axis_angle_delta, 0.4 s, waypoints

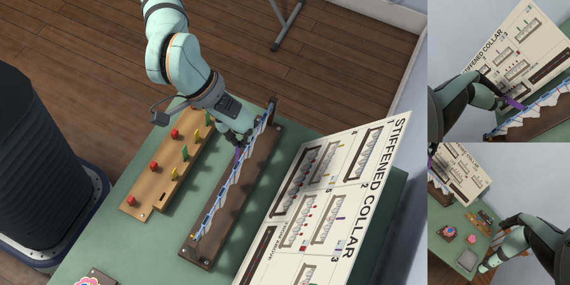R 468 -287 383, 0 0 -100, 100 0 0, 81, tips 13 -10 103, 18 89 104, 3 90 105. L 686 151 212, 10 2 -99, -99 -11 -10, 0, tips 13 -34 104, 14 -45 105, 5 -38 53. Camera 819 -183 904, -22 40 -89, 88 48 0

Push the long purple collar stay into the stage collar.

right position: 0.0 0.0 0.0; rotation: 0.12 0.19 -0.98 0.1
left position: 0.2 0.0 -2.9; gripper: 0.1; thumb: 0.1 -0.7 -0.2; index: 0.2 0.7 -0.2; middle: 0.0 0.0 0.0
